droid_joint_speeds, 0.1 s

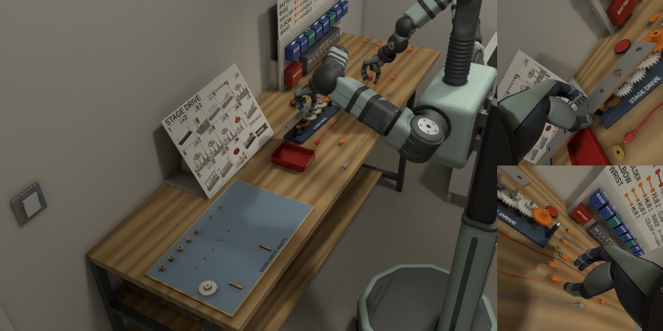R joints 163 39 5 137 40 17 -4, 422 -324 138, 0 0 -100, 94 -34 0, 34, tips 13 16 104, 20 63 106, 5 63 105, -8 34 55. L joints 112 1 73 86 69 14 -9, 546 -42 135, 1 0 -100, -100 7 -1, 23, tips 13 -21 104, 20 -57 105, 5 -57 105, -9 -36 47. Torso joints 744. Base. Camera -241 1445 1203, 46 -64 -62, -84 -53 -7

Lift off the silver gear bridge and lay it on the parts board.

[-0.01, -0.01, 0.01, 0.00, 0.00, 0.00, 0.00, 0.58, 0.000, 0.000, 0.000, 0.000, 0.000, 0.000, 0.000, 0.000, 0.000, 0.000, 0.000, 0.000, 0.15, 0.75, -0.08, 0.90, 0.03, 0.11, 0.14, 0.90, 0.000, 0.000, 0.000, 0.000, 0.000, 0.000, 0.000, 0.000, 0.000, 0.000, 0.000, 0.000, 0.000, 0.000, 0.000, 0.00]
